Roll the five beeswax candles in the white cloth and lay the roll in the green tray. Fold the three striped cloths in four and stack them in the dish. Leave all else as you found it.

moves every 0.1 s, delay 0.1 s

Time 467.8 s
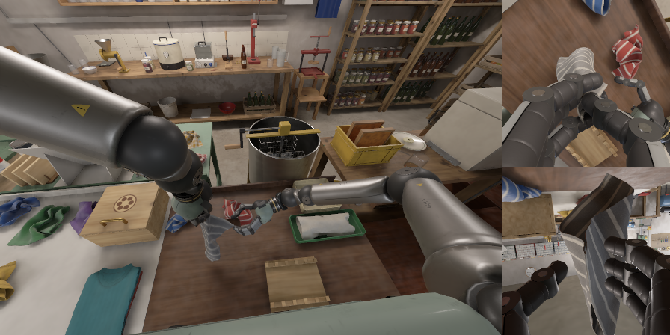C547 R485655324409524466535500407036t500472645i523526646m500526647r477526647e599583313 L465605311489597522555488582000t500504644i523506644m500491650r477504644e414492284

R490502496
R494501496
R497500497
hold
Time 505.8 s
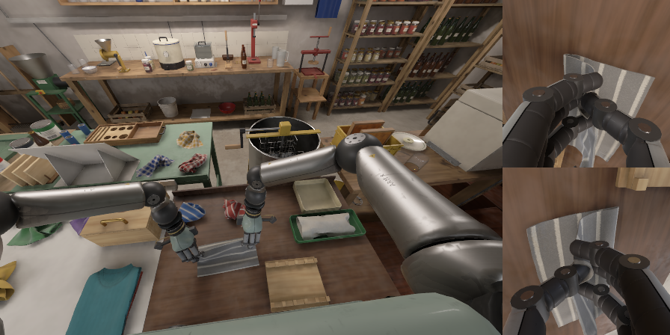C547 R497676314489591460522463410000t500494645i523495644m500511649r477495644e565568327 L448676302529591470477537590000t500504644i523505644m500491650r477504644e380569285

R498512511498499499500 L499512509498499500500
R499511510498499500500 L498511508497499500500
R500510509498499500500 L499509507
R500507506 L500506505499499499500
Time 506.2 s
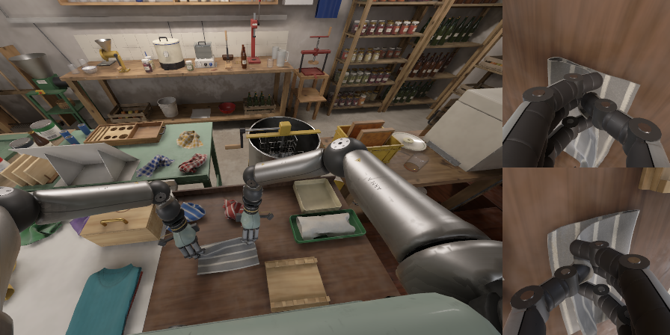C547 R497681319490589456523459412000t500494645i523495644m500511649r477495644e558571326 L447681306530589467476541588000t500504644i523505644m500491650r477504644e384572288

R500504503 L501504503
R500501501500500500500 L500502501500500500500
R501500500
L501499499
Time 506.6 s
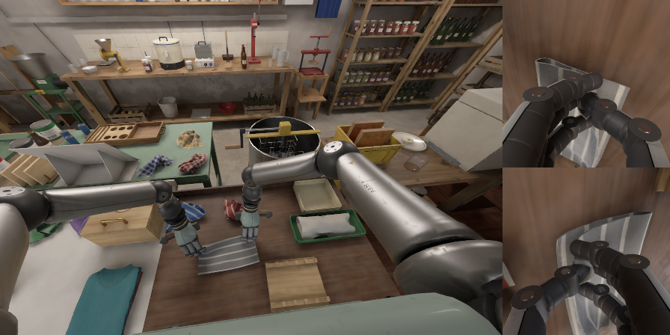C547 R496683321491589455523458412000t500494645i523495644m500511649r477495644e557572326 L447683308531589466476542588000t500504644i523505644m500491650r477504644e385572289

hold
hold
R501499498 L501499498
R502500497501500500500 L501500497501501501500
R503501495502501501500 L501501497502501501500
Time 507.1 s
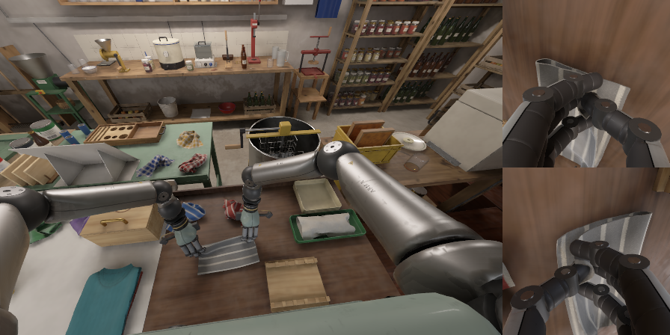C547 R496683320491589455523458412000t500494645i523495644m500511649r477495644e557572326 L447683307530589466477541588000t500504644i523505644m500491650r477504644e385572288

R503501494503501501500 L502501497502501501500
R502500495503501501500 L502500497502501501500
R502500497 L502500497502501500500
R501500498
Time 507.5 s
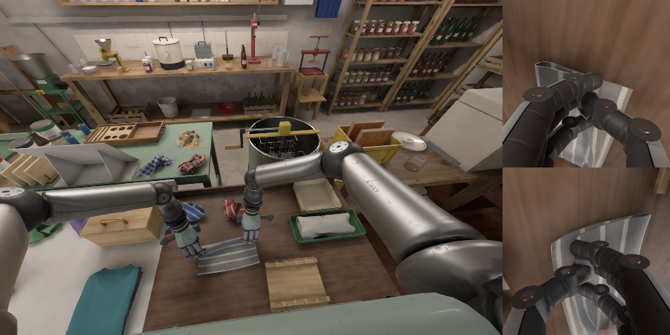C547 R497684319489590459522462410000t500494645i523495644m500511649r477495644e561573326 L447684307529590469478538590000t500504644i523505644m500491650r477504644e384573288

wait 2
R501499499
Lt500493496m500514494
Rt500505497i500506501m500493496r500506501 Lt500499498i500494502m500508495r500495501
Rt500493499i500515502m500502497r500515502 Lt500509500i500485502m500496497r500485502
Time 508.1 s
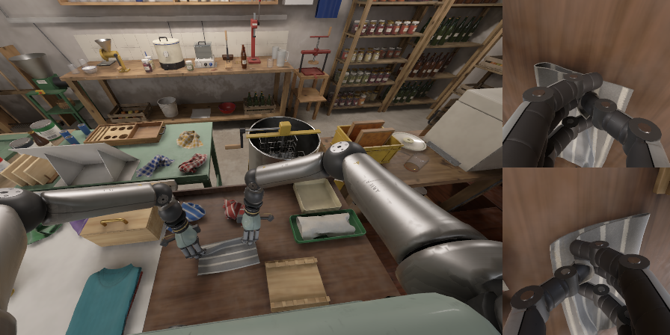C547 R497684319489590459522462410000t500494645i523495644m500511649r477495644e561573326 L447684306529590469478538590000t500504644i523505644m500491650r477504644e384573288

Rt500485500i500519502m500508498r500520502 Lt500516501i500481502m500488498r500483501
Rt500483500m500509498 Lt500518502m500489497r500480502
Rt500487501i500515501r500514501 Li500485501r500486501
Rt500493501 Lt500507501m500496499
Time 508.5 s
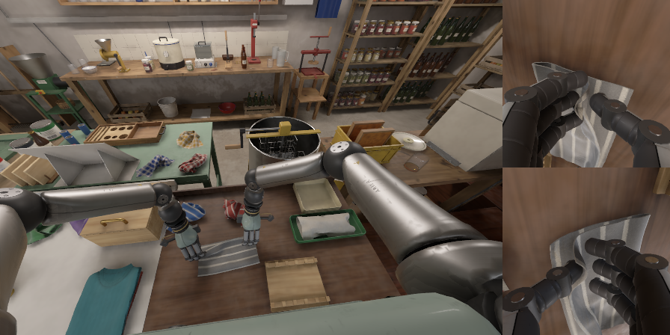C547 R497684319489590459522462410018t500482644i523512646m500517646r477513646e561573326 L447684306529590469478538590018t500518644i523488646m500482647r477486646e384573288

Rt500498501 Lt500502500m500499500
hold
hold
R500499500t500497499i500504500m500503500r500504500 L500498501t500504500i500496500m500497500r500496500
